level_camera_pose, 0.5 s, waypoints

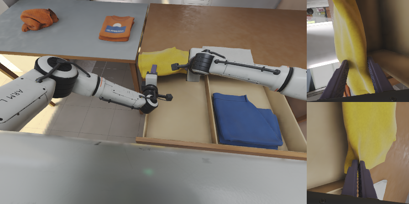R 176 498 491, 6 74 67, 6 -67 74, 4. L 5 529 495, 10 30 95, -2 96 -30, 44. Base. Head 6 60. Camera 669, 0 87 50, 100 0 0
R544624373506574567506433574004 L501632374510530595498596470044 B500500500 E500500

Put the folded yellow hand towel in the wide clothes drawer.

R544624373506574567506433574000 L501629370509529595498596471030
